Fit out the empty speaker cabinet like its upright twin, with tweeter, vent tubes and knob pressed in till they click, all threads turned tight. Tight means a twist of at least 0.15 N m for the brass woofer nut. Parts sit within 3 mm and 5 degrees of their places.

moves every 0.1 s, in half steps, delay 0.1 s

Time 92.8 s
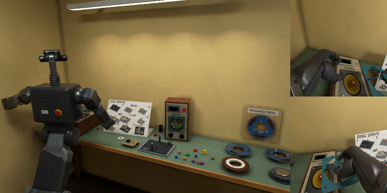C516 R367652730457577547573500568012t515528624i515566625m507545563r490543556l478542551e423666659 L326654750577564497496500400036t515479624i524428625m506428625r490460566l479461559e230628674

R419526529500512500500e438480534
R436530523502510501500e468474533
R467538513e497482520
R490540503e509496503
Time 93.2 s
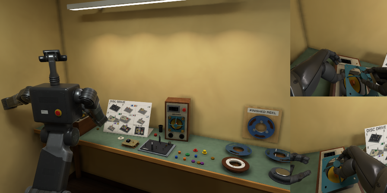C516 R349658737461577552579499561012t515528624i515566625m507545563r490543556l478542551e409662666 L326654750577564497496500400036t515479624i524428625m506428625r490460566l479461559e230629674

R503526497
hold
R501498498
hold
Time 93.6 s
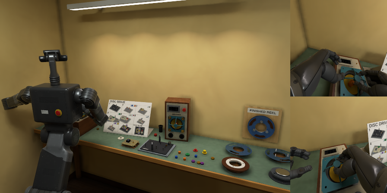C516 R348664737461576552580499560012t515528624i515566625m507545563r490543556l478542551e410662666 L327653750577564497496500400036t515479624i524428625m506428625r490460566l479461559e230629674

hold
hold
R505496498 L504498495
R507496498
